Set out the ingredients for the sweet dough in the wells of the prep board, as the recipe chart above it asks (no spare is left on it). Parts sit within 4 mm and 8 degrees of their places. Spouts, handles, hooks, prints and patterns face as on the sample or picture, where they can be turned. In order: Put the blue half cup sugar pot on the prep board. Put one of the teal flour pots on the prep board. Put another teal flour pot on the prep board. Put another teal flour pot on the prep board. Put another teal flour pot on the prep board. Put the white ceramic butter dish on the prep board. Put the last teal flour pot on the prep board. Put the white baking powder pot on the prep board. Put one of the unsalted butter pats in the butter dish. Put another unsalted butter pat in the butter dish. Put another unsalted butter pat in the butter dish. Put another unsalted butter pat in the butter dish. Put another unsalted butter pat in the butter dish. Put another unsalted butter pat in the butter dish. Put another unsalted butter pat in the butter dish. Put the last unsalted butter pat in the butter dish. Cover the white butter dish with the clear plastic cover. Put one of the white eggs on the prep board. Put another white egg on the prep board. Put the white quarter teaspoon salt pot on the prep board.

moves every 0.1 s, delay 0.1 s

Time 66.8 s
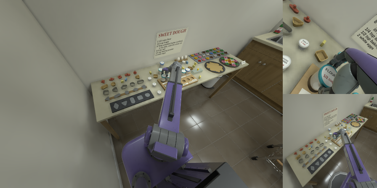C553 R560677445500600499460501592050t515513622i523578623m506577624r492529569l483531561e566625397

Rt500509498i500495499m500493498r499500500l500500502
Rt500512498i500494499m500491498r500500496l501500498
R500501499t500511498m500492498r500499496l501500496
R500504499500499500500t500509499i499496500m500493498r500499496
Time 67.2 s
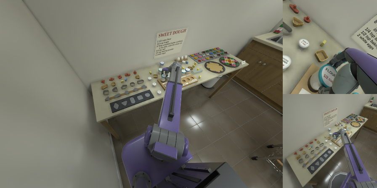C553 R560677445500600499460501592049t515513622i524577623m506577623r492529569l483531562e566625397

R501509499t500507499i499498500m500494498r500500497l501500499
R501512499t500505499m500495499r500501499l501500501
R500513499i500498500r500501501l501500503
R500510499r500501502l501500504
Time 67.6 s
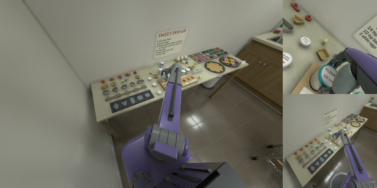C553 R560681445500600499459501591049t515513622i523578623m506577623r492529567l483531560e567628398

R500507499
Rr499500501
Rl500501502
Rt500506499i500496500m500494499
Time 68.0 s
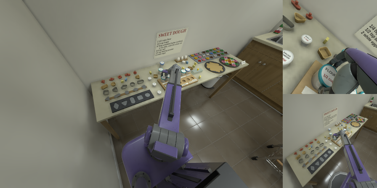C553 R560683445500600499459501591049t516513622i524579623m506577623r492530571l483531563e567630398

Rm500493499r500500498l501500501
Rt500505499i499497500m500495499r500500498l501500500
Rt500502500i500499500m500498500r500500499
R500500500500501500500t500499500i500501500m500501500r500500501l500500501
Rl500500501
Rt500499500i500501500m500501500
Rt500499500i500501500m500501500r500500499
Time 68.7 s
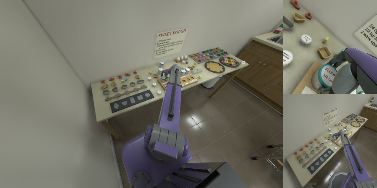C553 R560684445500600499460501592053t516511622i524580623m507579623r492530572l482531563e567631398

R499498499t500497500i500503500m500503500
R498490498t499494500i500507500m500508500r500500501l500500502
R494482496t499492500i500509500m500511500r500501503l500500504
R486478492501508500500t499495499i500507499l500500504
R477479487501517500500t500499499r500501503l500501504
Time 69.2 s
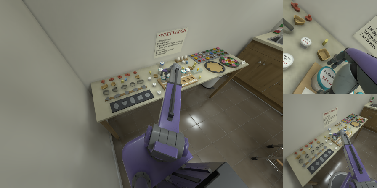C553 R559679444500600499460501592069t515504622i524588623m507588624r492530574l482531566e566628397

R470484483500525500500r499501503
R468492482500528500500l500501502
R468498482500530500500m500500499r500500502l500501502
R468502483500530500500r500500501l500501502
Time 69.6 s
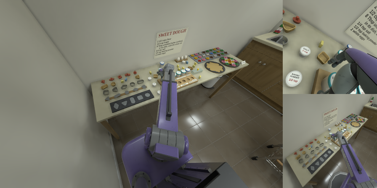C553 R547674438500600500493500600071t515505622i524590623m507591623r491531577l482532569e551623387

R470508484500529500500
R474513486501525500500
R481518489501517500500
R489518494500509500500
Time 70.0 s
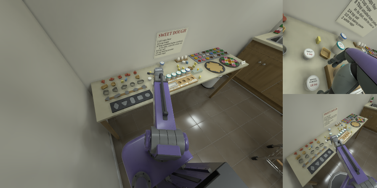C553 R536678432500600501529499596071t515505622i524590623m507590622r491531578l482532570e532625380

R496513497
hold
hold
hold
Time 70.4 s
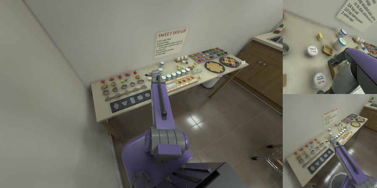C553 R534683431500600500534500594071t515505622i524590623m507590622r491531578l482532570e528629378

R500499500
R500501500i499499500m500498500
R500511500t500504500i499496500m500494500
R501521499t500507500i500492500m500491500
R501525499t500510500i500490500m500490500
R501522500t500509500i500490500m500489500
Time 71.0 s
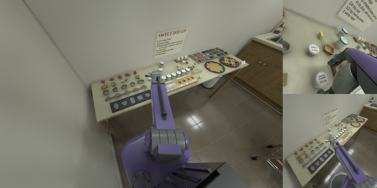C553 R534687431500600500534500594062t515508622i523586623m507585623r491531578l482532570e528633379

R500516500t500507500i500489500m500489500
R500510500t500506500i500495500m500496500
R500504499t499506500i500496500m500497500
Rt499503500i500501500m499500500
